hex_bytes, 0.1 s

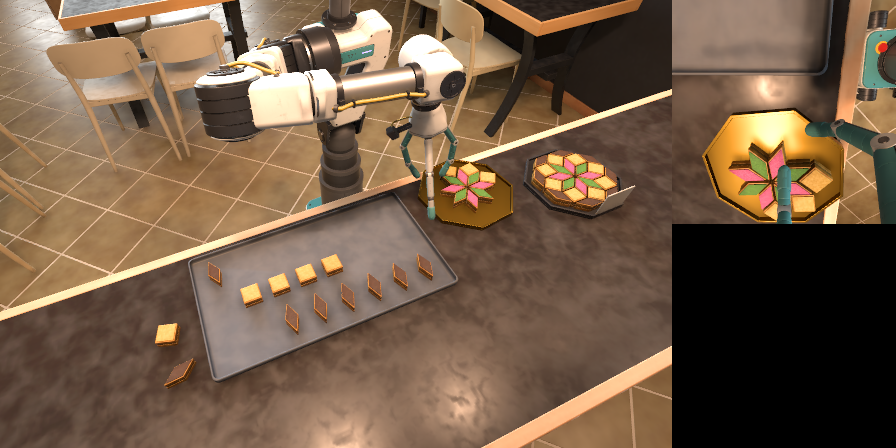R 201 647 680, 18 98 -2, 13 0 99, 122, tips 0 -138 177, 29 16 200, -27 16 200. Base. Camera 721, -3 77 64, 100 4 0

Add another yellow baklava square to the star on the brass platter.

8FF70C7DE7E28467624D8800800800800800800800800800800800800
